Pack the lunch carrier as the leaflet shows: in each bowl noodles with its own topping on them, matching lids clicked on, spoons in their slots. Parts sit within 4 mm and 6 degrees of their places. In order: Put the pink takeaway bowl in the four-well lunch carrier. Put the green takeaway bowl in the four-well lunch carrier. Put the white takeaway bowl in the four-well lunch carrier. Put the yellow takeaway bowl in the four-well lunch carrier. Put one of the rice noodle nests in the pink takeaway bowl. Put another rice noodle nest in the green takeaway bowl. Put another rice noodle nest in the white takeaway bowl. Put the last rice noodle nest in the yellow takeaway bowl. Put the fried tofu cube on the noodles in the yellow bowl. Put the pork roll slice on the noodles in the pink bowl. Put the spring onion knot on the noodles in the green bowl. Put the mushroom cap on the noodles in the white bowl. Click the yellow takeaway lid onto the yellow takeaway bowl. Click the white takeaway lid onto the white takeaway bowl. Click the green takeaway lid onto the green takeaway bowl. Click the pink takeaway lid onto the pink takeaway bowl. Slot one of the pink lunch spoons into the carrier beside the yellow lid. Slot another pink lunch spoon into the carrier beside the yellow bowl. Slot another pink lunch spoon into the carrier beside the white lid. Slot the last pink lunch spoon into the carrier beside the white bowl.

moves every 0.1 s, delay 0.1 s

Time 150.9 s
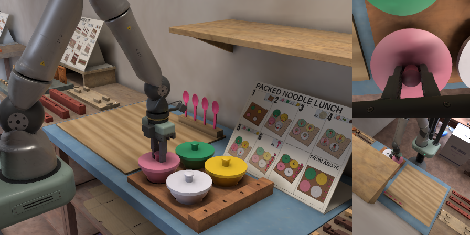C522 R482643529499600500562500422027e440508507

R500508500501500500500
R500506499
R500503499500500500513
hold
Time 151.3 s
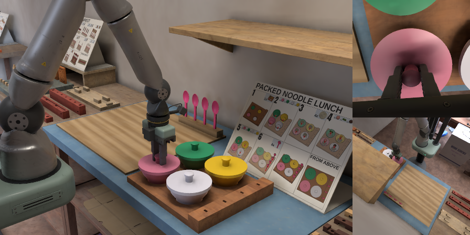C522 R483646529499600501562501422027e442509507

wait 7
R499501500
hold
hold
R500489500
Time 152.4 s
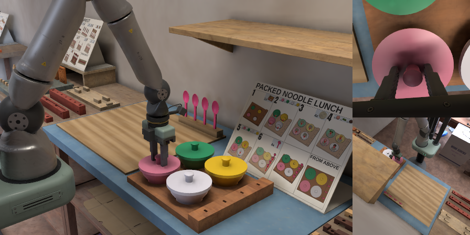C522 R482646529500600500562501422040e442509507

R501477501
R504472508501500499500
R509473518501500499486
R516481532503500497500
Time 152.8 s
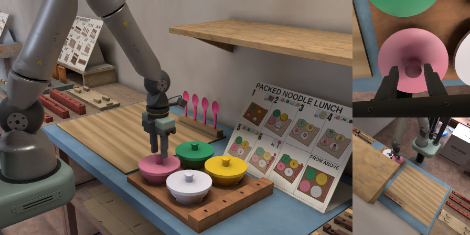C522 R484635533501600501562501422029e434505506

R523491544505500494500
R527498550507500491500
R527501552508500489500
R527503552509500488500
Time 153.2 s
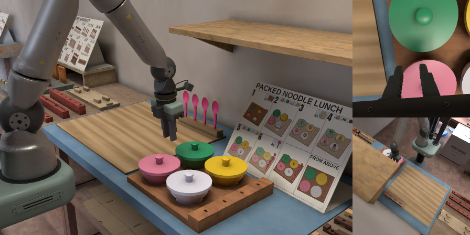C522 R495633554513599511562500422026e438508512

R527504552509500488500
R527504552509500488500
R528505552510500488500
R528505551510500488500
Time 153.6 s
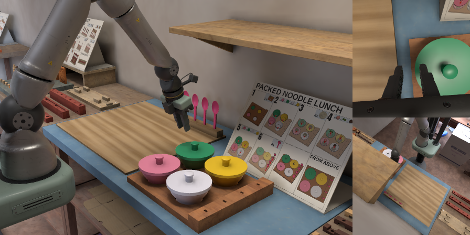C522 R506634574528594522562500422026e443514523

R527505550509500488500
R527505551509500488500
R528506551509500489500
R528508548508500490500
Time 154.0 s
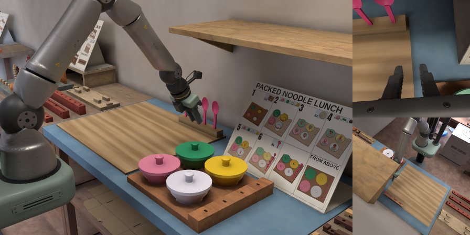C522 R519637599544582535562500422026e446523538

R527510544506500492500
R521511533
R515510521502501498500
R509505509
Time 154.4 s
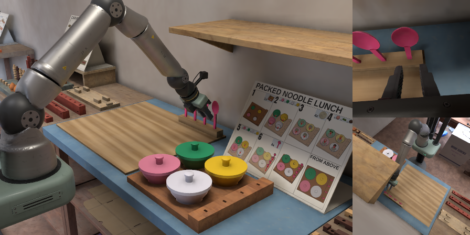C522 R528641614549577540562500422026e449534549

R503502503500500499500
hold
hold
R506509504
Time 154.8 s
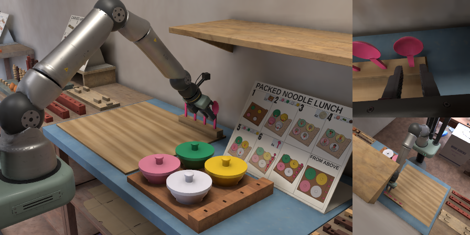C522 R529642615550577540562500422026e449535550

R512517509
R513519510
R510515508
R506509504
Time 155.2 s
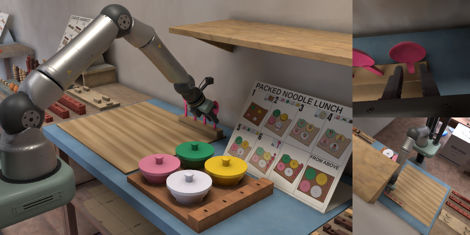C522 R534648619550577540562500422026e453543553

hold
hold
R500499500501500500474
hold
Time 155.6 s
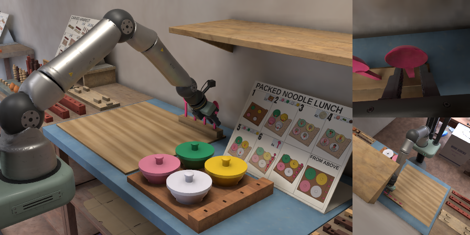C522 R535650619550577540562500422026e454544553

hold
hold
hold
hold
R500487500
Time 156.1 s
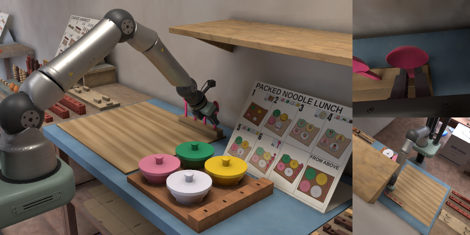C522 R535649619550576540562500422009e454544553

R500474499
R498470492
R496475481
R496479466
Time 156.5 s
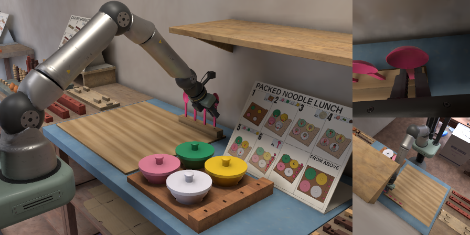C522 R534638615551576540562500422009e452535547

R497484453
R499488448
R501490447
R504491447
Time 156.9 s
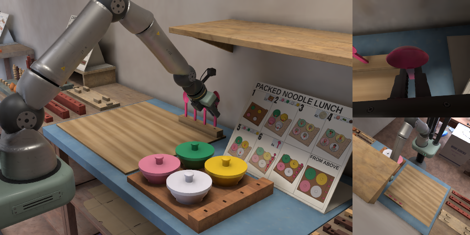C522 R533632593551576540562500421009e453524530

R506492446500499500500
R509493447
R512495447500500500500
R516497448
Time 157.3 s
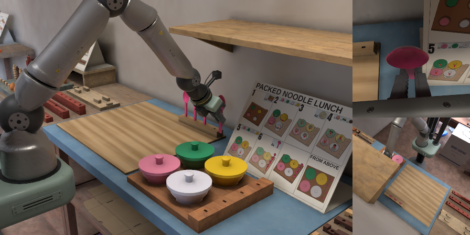C522 R538629566551576540562500422009e456520508

R518499449
R520500449501500499500
R521500449
R521500449
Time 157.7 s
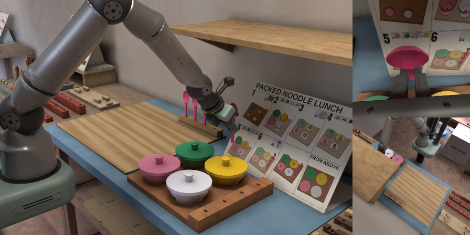C522 R546629546551576541562500422009e460523485

R520502449
R519504448
R518508449
R514515452501500499500
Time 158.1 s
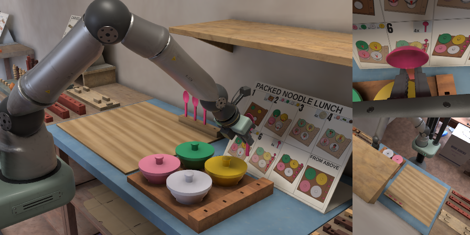C522 R554631524551576541562500422009e461532463

R510522457
R506523469
R504519481
R502511492
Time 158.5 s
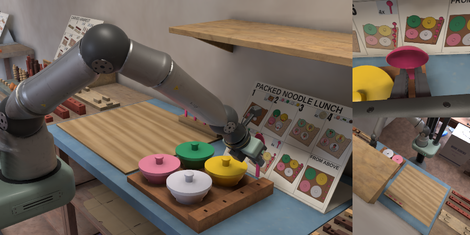C522 R557640509552575542563500422009e462542450

R500504498
hold
hold
R500501499499500501500
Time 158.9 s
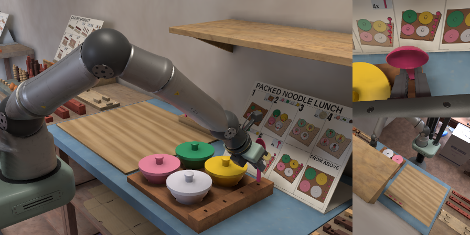C522 R557641509552575541562500422009e463543450

R500503499
R500505500
R500507500
R500510500
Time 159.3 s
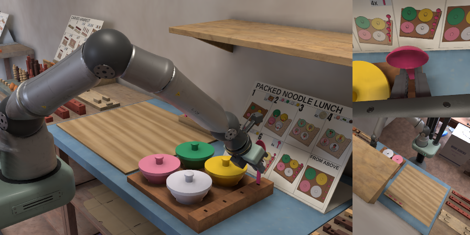C522 R557643509551575541562500422009e464543450

R500512500
R500514499499500501500
R500514500
R499511500
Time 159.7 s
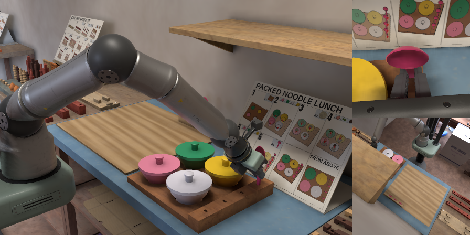C522 R557649509551576541563500422009e466546451

R500506499
hold
hold
hold
R499500500500500500515
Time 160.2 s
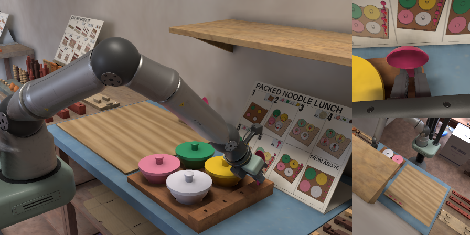C522 R557650509551576540563500422009e467547451

hold
hold
hold
hold
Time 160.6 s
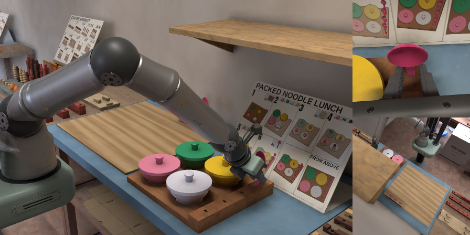C522 R557650509551576540563500422024e467547451

hold
R495492496
R488483492
R479474493
R472470501
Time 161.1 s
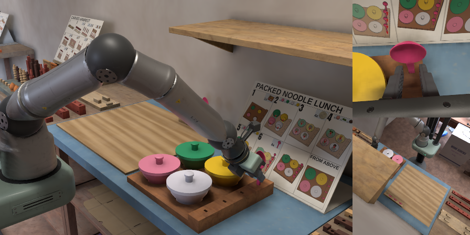C522 R553645506551576540562500422024e461541449

R468472516
R468478532
R474487545
R480494550
